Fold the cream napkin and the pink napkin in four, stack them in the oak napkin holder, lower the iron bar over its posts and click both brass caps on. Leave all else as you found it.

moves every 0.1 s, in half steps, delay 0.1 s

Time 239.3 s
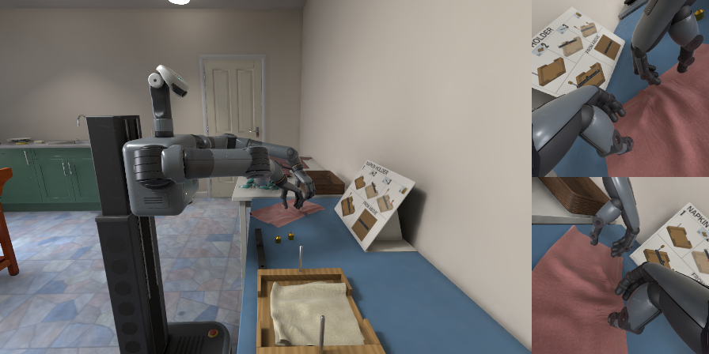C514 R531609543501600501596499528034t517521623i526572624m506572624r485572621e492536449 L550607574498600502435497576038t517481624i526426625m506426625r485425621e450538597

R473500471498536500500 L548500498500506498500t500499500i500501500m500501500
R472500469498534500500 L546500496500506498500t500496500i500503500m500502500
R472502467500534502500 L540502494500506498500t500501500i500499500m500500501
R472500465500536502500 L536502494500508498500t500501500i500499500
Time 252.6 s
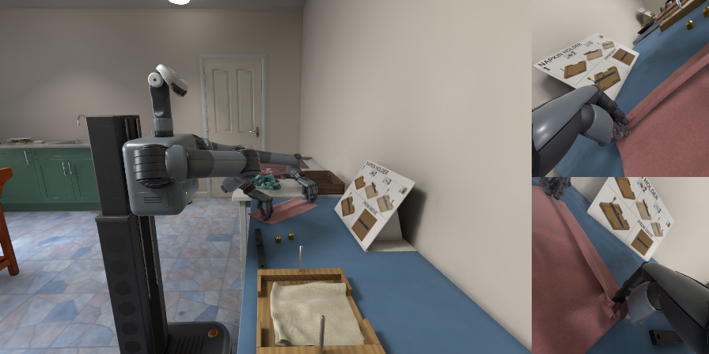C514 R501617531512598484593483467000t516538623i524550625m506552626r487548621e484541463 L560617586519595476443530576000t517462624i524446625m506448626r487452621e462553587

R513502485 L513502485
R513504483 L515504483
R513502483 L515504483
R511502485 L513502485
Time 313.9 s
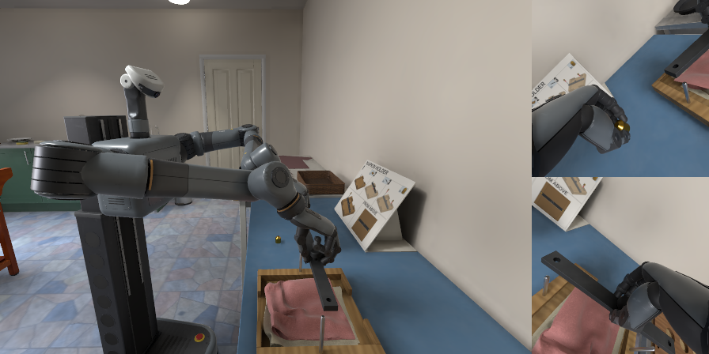C514 R530581384501600501600499503020t517526623i525563625m506563624r486543556e420520354 L526582454500600500401500512013t516469623i525440624m506440624r487445621e480524547

hold
R498494500
L498498500500498500500
R494500501t502526491
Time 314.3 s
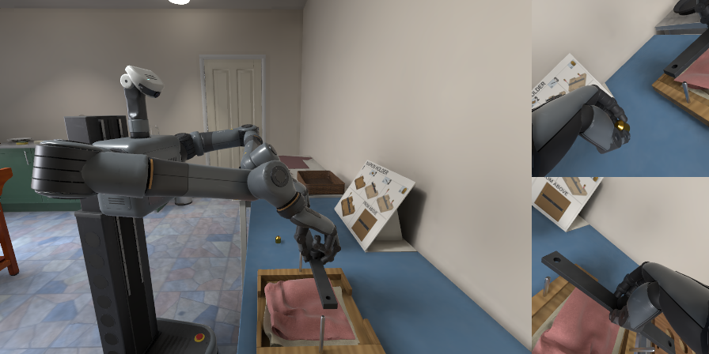C514 R530580385502600500600498503020t517526623i525563625m506563624r486543556e420520354 L526582454500600500401500512013t516469623i525440624m506440624r487445621e480524547

R484510503
R482520501500498500500
R488526500 L498498500
R496520501
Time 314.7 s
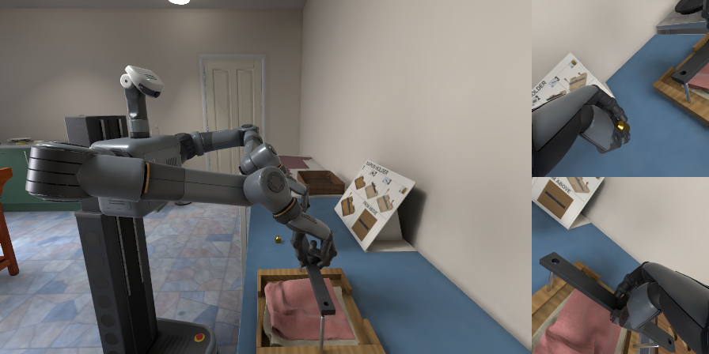C514 R528584385502600500600498504020t516526623i525563625m506563624r486543556e418521353 L525582455500600500401500512013t516469623i525440624m506440624r487445621e480524547

R500510502
R500500502
R498496500
R494496501
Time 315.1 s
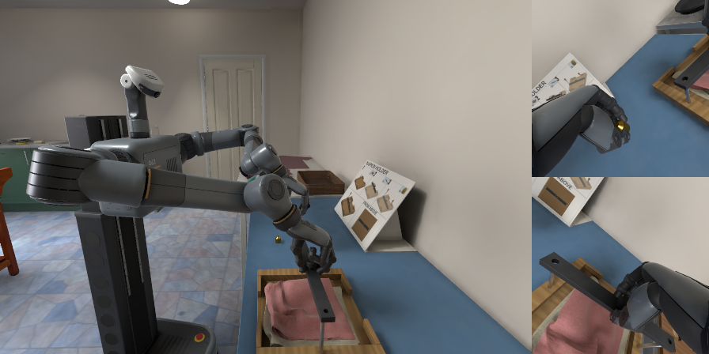C514 R528588385501600500600499504020t516527623i525563625m506563624r486543556e418523353 L526582455500600500401500512013t516469623i525440624m506440624r487445621e480524547

R494498501
hold
R498498502
R501500504
R502502502
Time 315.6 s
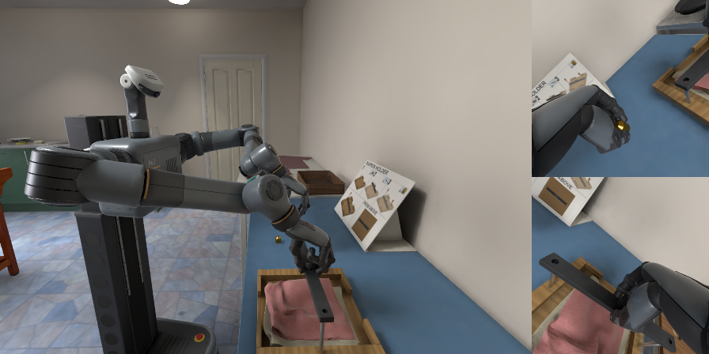C514 R527588385502600500600498504020t515527623i525563625m506563624r486543556e418523353 L526582454500600500401500512013t516469623i525440624m506440624r487445621e480524547

hold
R498502498t504525492m500488495
R496498501
R496502501
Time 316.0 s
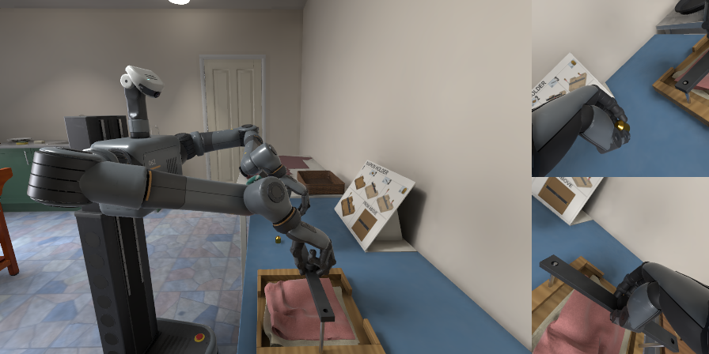C514 R528589385501600500600499504020t515526623i525563625m506563624r486543556e419523353 L526582454500600500401500512013t516469623i525440624m506440624r487445621e480524547

R498502500
hold
hold
hold
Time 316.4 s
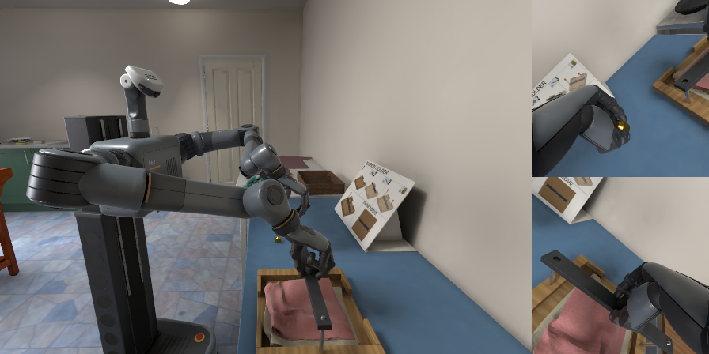C514 R527591384501600500600499504020t516526623i525563625m506563624r486543556e419524353 L526582454500600500401500512013t516469623i525440624m506440624r487445621e480524547

hold
hold
hold
R498492502
hold
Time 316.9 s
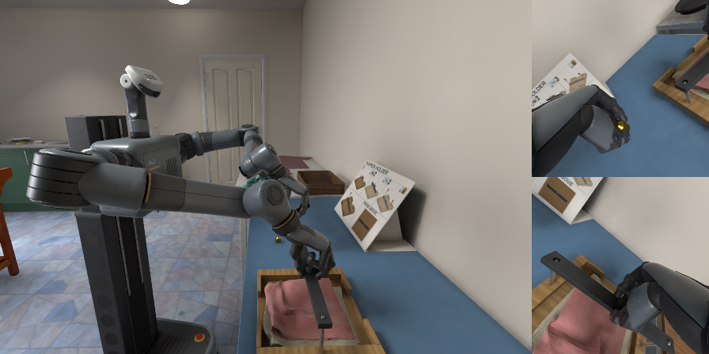C514 R527590384502600500600498504020t516526623i525563625m506563624r486543556e419524353 L526582454500600500401500512013t516469623i525440624m506440624r487445621e480524547

hold
hold
R498512502
R498530502
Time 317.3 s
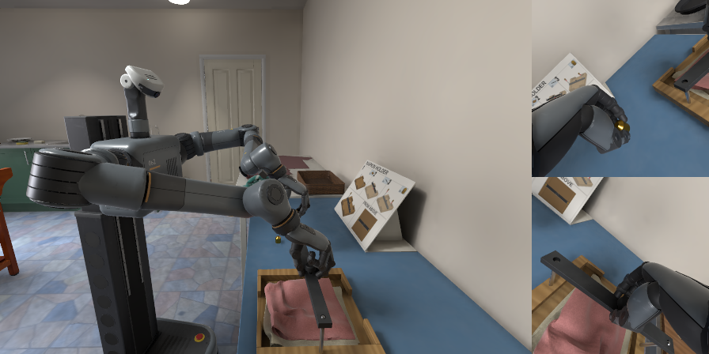C514 R527590385502600500600498504020t516526623i525563625m506563624r486543556e419524353 L526582454500600500401500512013t516469623i525440624m506440624r487445621e480524547

R498542500e506512501
R498540500e506512501
R498538502e506514501
R498532502e509512503
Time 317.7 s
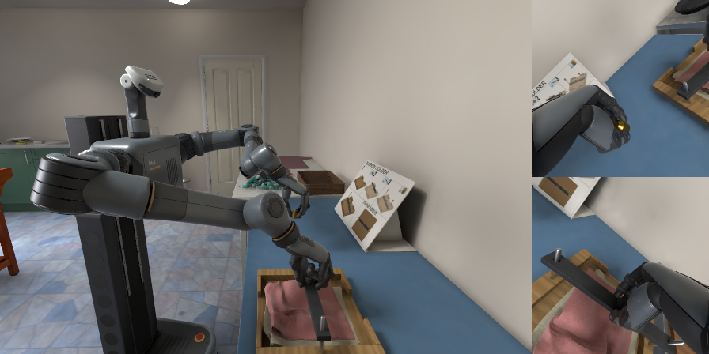C514 R527599385501600500600499504020t516526623i525563625m506563624r486543556e420527353 L526582454500600500401500512013t516469623i525440624m506440624r487445621e480524547

R498526500
R498520500
R498518500
R498514500
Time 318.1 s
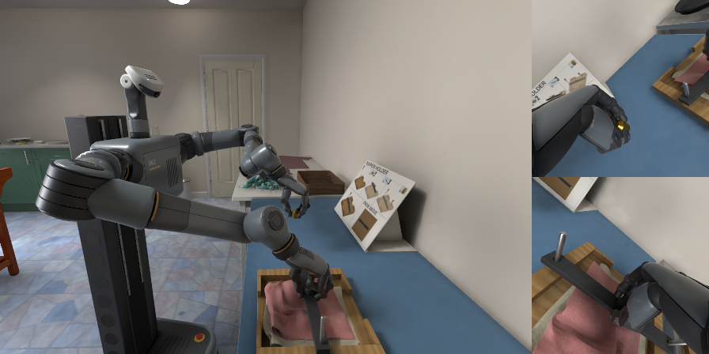C514 R527606385501600500600499504020t516526623i525563625m506563624r486543556e421529354 L526582454500600500401500512013t516469623i525440624m506440624r487445621e480524547

R498506502
R498498502
hold
hold
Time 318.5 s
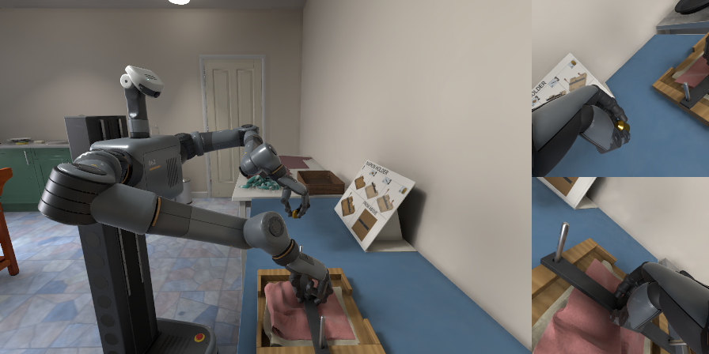C514 R527609385502600500600498504020t516526623i525563625m506563624r486543556e422531354 L526582454500600500401500512013t516469623i525440624m506440624r487445621e480524547

R498498500t501513497i499493498m500494498
R498496500t501500500i500499500m500499500 L498496500
Rt500499500i500501500m500501500
R498494502t500499500i500502500m500502500
Rt500499500i500502500m500502500 L500496502
R498492500t500498500i500503500m500503500 L501496504
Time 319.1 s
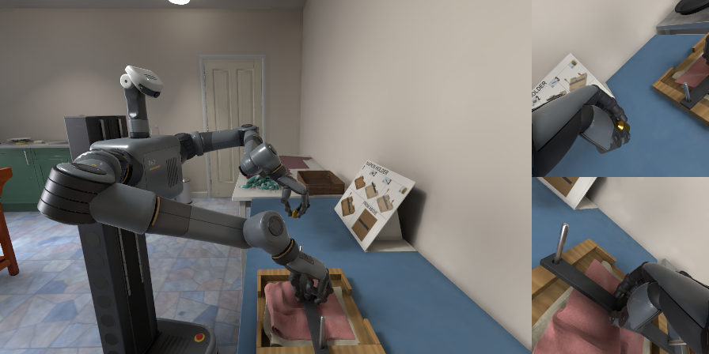C514 R527608385502600500600498504024t516524624i525565625m506565625r486543556e422531354 L525581454500600500401500512013t516469623i525440624m506440624r487445621e480524547

R500468498t500493500i501509500m500509500r500498504 L498500513500502500500
R500438500t500492500i501511500m500511500r500497506 L497504527500504500500
R499410504t501495500r500497506 L495504552500506500500
R498396511r500499506 L493504574500508500500
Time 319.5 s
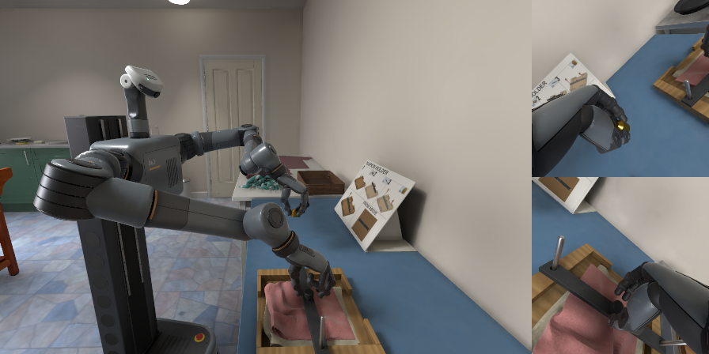C514 R527601385502600500600498504037t516518624i526573625m506573625r487541560e420528353 L525582457500600500401500513013t516469623i525440624m506440624r487445621e479524550

R498398521r500500505 L490502593500510500500e454490587
R496414535500498502500 L490504605500512500500e440484596
R494448558500492502500 L490504607500512500500e431484591
R488482581498486500500 L490504605500510500500
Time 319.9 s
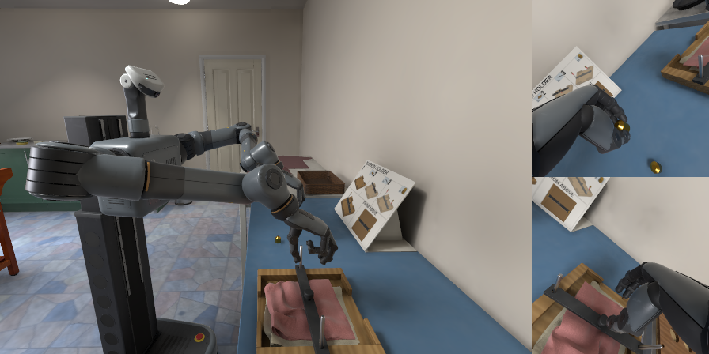C514 R527581389502600500600498504044t517516624i526577625m506577625r487540566e418520354 L524582476500600500402500520012t516469623i525440624m506440624r487445621e470523568

R485498600498484500500e524496512 L492502595500510500500
R482500607500484502500e531494517 L492502583500508502500
R481500611500484502500e536500518 L494502570500508502500
R479500611500486500500e538500522 L495502562500508500500
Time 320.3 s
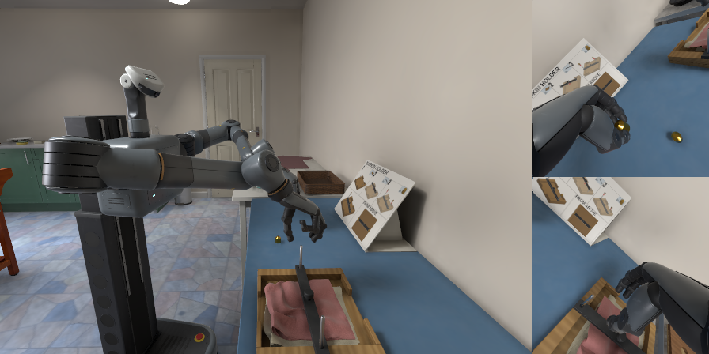C514 R524578409501600500599499515044t517516624i526577625m506577625r487540566e424519356 L522583496500600500404500527012t516469623i525440624m506440624r487445621e455520583

R481502609500486500500 L496500556502508500500
R481502609502486500500 L495502554502506500500
R481506611502488502500 L495500552500506500500
R481512611500490502500 L495502550
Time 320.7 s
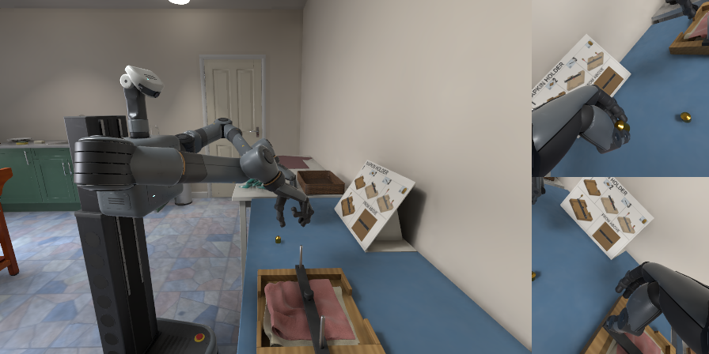C514 R520579433501600500597499525044t517516624i526577625m506577625r487540566e433520361 L521584509500600500406500533012t516469623i525440624m506440624r487445621e444518589

R483522609500492500500e558508551 L496500545500504502500
R484532604500494500500 L497502541500504502500
R485542600500494500500 L498500537500504500500
R484554596500492500500 L497500531500504500500
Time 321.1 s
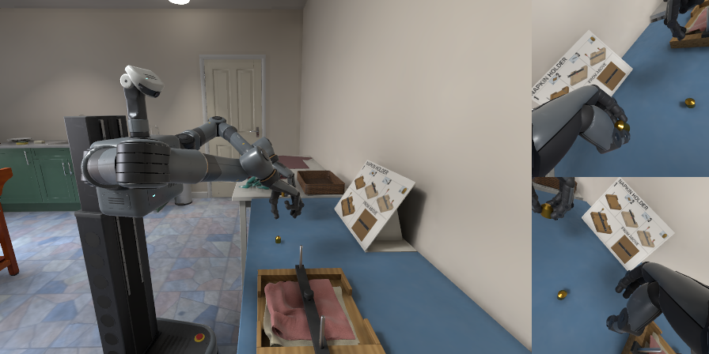C514 R517583456500600500595500531044t517516624i526577625m506577625r487540566e445522372 L520584519500600500407500536012t516469623i525440624m506440624r487445621e436516592

R486568582502494500500 L498500521
R487578565502496500500e532548543 L498500511500502500500
R493574542e522540535
R498560521
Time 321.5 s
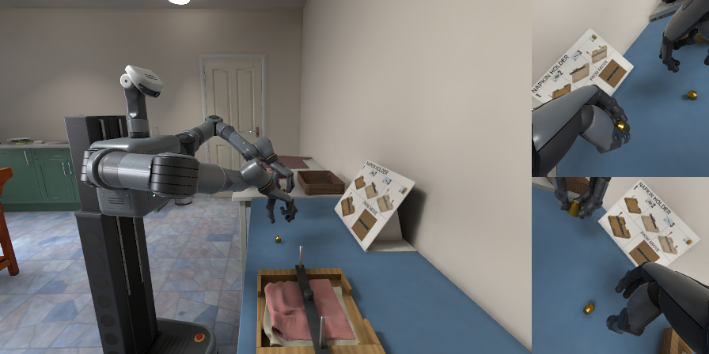C514 R514597474500600500594500535044t517516624i526577625m506577625r487540566e454531383 L520584524500600500407500538012t516469623i525440624m506440624r487445621e432515594

R497534509
hold
hold
Lt504481493
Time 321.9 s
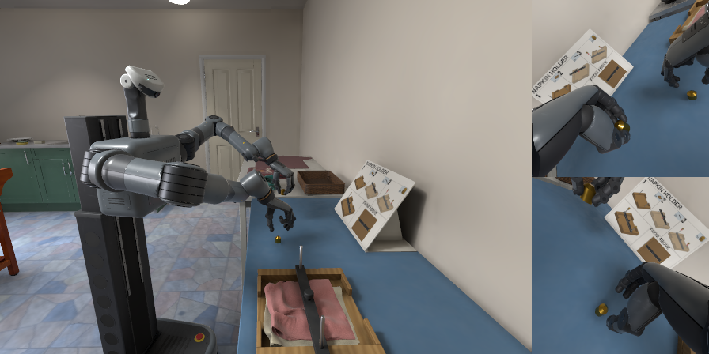C514 R513605477500600500593500536044t517516624i526577625m506577625r487540566e456536386 L520584524500600500408500538012t516469623i525440624m506440624r487445621e432515594

hold
hold
R502500498
hold
